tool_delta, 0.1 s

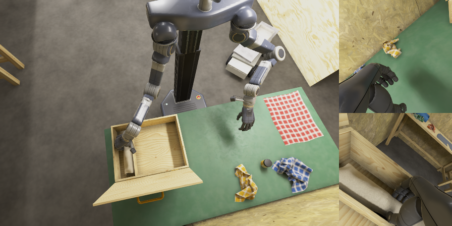R -278 1144 247, 11 99 -2, -96 11 -25, 33, tips 15 23 125, 21 71 126, 4 71 125, -13 71 122, -28 73 109. L 441 1096 387, -6 100 -7, -9 7 99, 52, tips 15 -13 125, 21 -80 125, 4 -80 125, -13 -81 122, -27 -83 109. Base. Camera 2060, 0 92 39, 100 0 0

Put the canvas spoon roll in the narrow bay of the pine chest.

R500500490500500500508t500495501i500501500m500506501r500501500l501501500 L500500500500500500499t500500500i500500501r500500500l500500500
